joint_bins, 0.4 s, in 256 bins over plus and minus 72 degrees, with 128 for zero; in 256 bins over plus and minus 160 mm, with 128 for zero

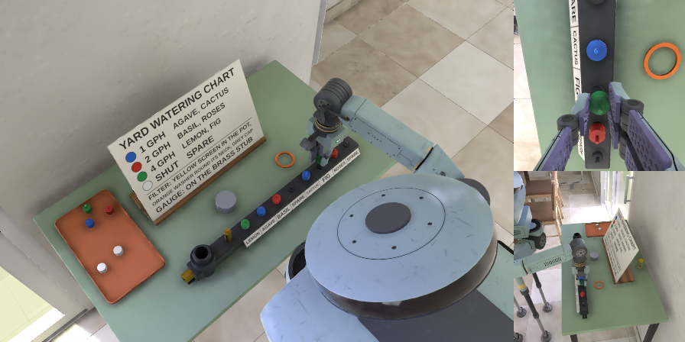R joints 111 104 -72 119 -69 99 -78, 488 -295 95, 0 0 -100, 100 0 0, 20. Torso joints 608. Base. Camera 71 308 1160, 40 -35 -85, -66 -75 0

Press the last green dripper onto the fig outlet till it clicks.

129 127 127 128 127 128 127 0 128 128 128 128
